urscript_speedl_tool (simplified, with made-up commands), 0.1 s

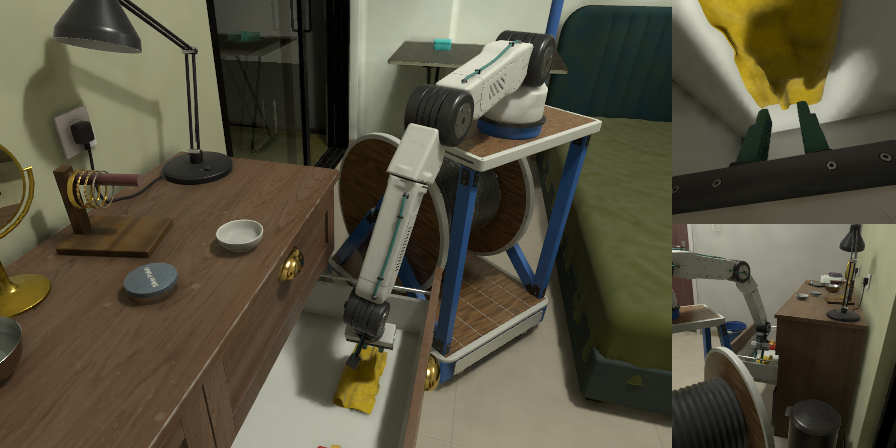R 89 860 838, 12 89 45, -96 0 27, 30. Camera 912, 0 52 86, 100 0 0

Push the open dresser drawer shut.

speedl(in_tool([-0.064, -0.018, -0.203, 0.02, 0.54, -0.01]), a=5)
rq_move(185)
